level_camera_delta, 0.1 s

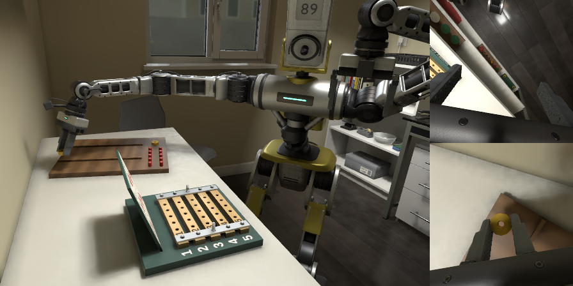R -486 401 952, -26 91 -32, -80 -2 60, 27. L 347 165 720, 0 100 0, 90 0 -45, 110. Base. Camera 486, 1 35 94, 100 -4 0

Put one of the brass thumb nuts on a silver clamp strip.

R549490485505485499473 L500500500 B500500500
